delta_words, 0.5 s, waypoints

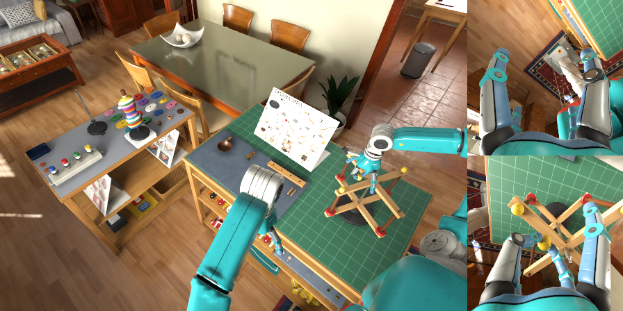R 472 829 604, 0 100 1, 95 -1 32, 15, tips 0 -15 123, 76 0 122, 0 14 123, -75 0 122. L 46 641 290, 0 100 0, 67 0 74, 126, tips 0 73 123, 73 0 123, 0 -73 123, -73 0 123. Base. Camera 1133, -2 76 65, 100 2 0

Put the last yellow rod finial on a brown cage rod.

R right 0 close 15t500509496i500500500m500488493r500500500 L right 0r500500500 B365501498
